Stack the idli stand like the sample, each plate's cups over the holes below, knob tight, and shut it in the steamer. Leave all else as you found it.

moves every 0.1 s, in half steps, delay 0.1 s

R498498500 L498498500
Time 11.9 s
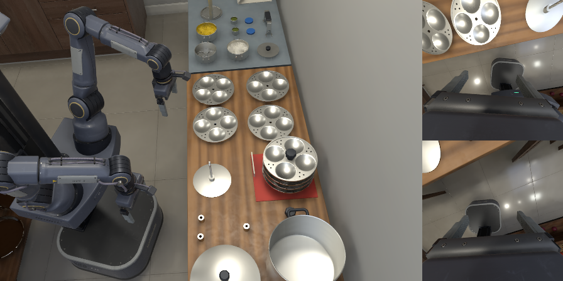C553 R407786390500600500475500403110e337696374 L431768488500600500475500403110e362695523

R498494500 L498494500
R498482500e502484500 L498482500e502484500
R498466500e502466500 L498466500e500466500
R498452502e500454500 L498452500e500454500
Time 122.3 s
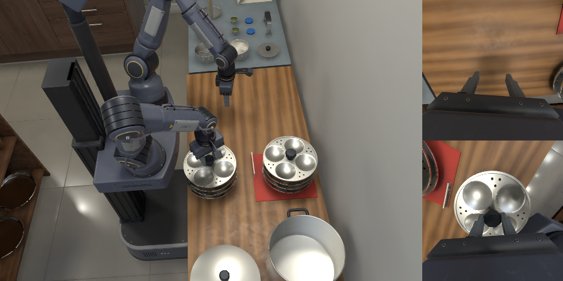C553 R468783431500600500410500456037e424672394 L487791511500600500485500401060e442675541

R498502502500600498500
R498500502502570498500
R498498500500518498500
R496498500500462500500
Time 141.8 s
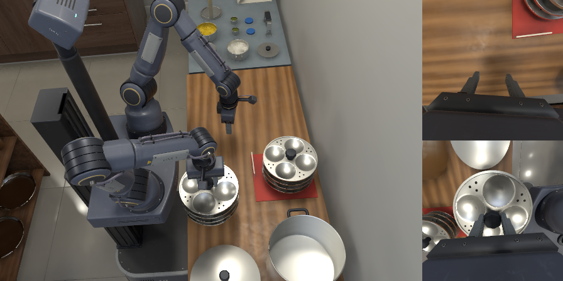C553 R469764395500600500400500494036e409669362 L488791475500600500485500401060e443675506

B500492500
B500492500
B500493500
B500494500
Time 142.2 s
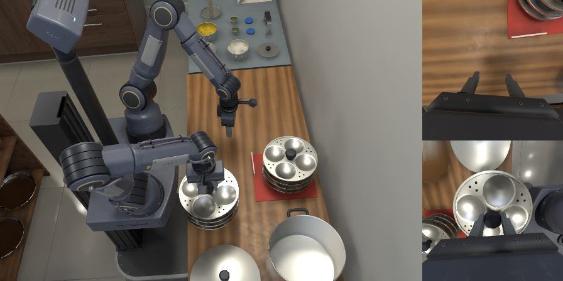C553 R469764392500600500400500494036e409669358 L488791472500600500485500401060e443675502

B500495500
B500496500
B500497500
hold
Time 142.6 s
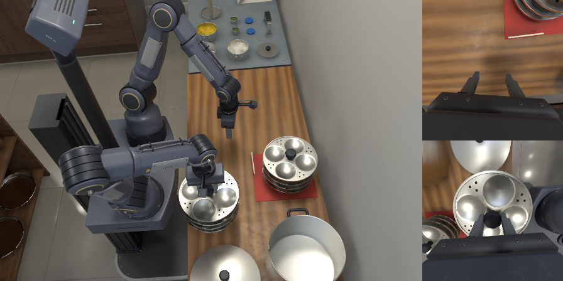C553 R469764390500600500400500494036e409669356 L488791470500600500485500401060e443675500

hold
hold
B500499500
hold
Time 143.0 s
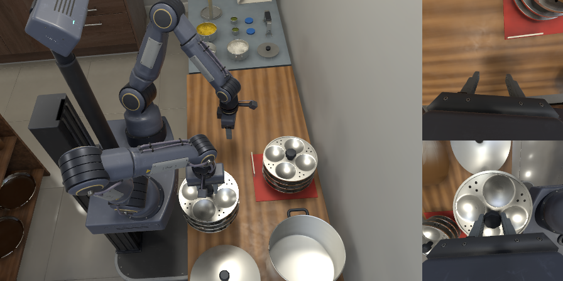C553 R469764390500600500400500494036e409669355 L488791470500600500485500401060e443675500

B500498500
hold
B500497500
B500497500
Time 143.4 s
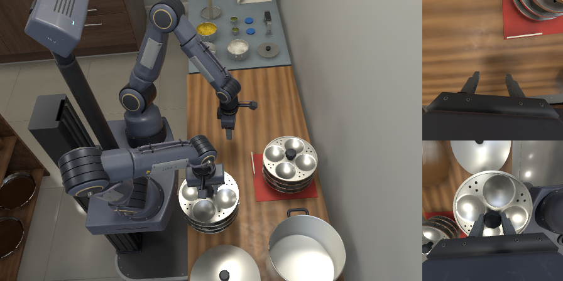C553 R469764389500600500400500494036e409669355 L488791469500600500485500401060e443675499

B500497500
B500497500
B500496500
B500495500
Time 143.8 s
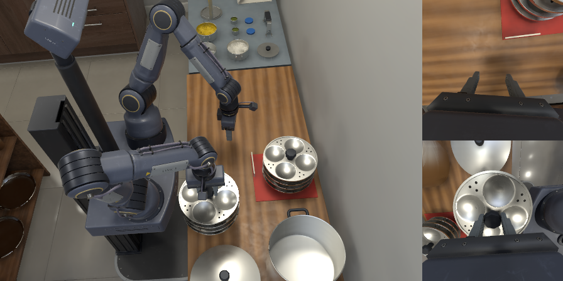C553 R469764388500600500400500494036e409669354 L488791468500600500485500401060e443675498

B500495500
B500495500
B500495500
B500495500
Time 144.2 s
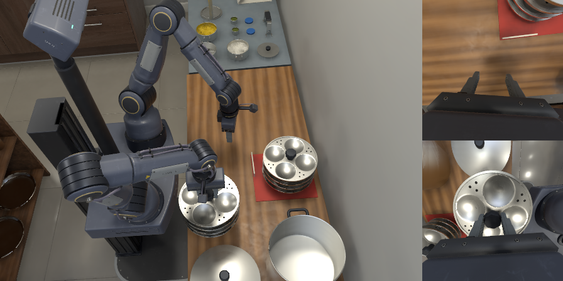C553 R469764386500600500400500494036e409669352 L488791466500600500485500401060e443675496

B500495500
B500494500
B500494500
B499494500
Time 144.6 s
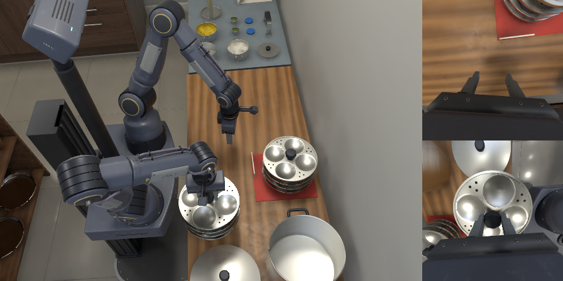C553 R470764384500600500400500494036e409669349 L488791463500600500485500401060e443675494

B499495500
B500494500
B500494500
B500494500
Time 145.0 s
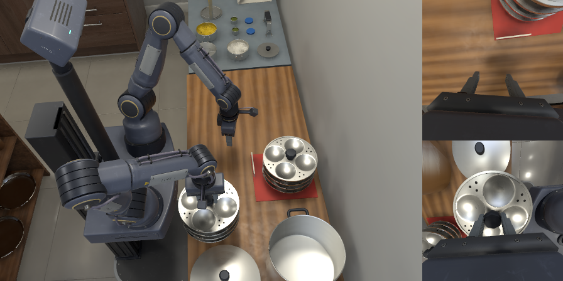C553 R469764381500600500400500494036e409669347 L488791461500600500485500401060e443675491

B500495500
B500495499
B500495500
B500495500
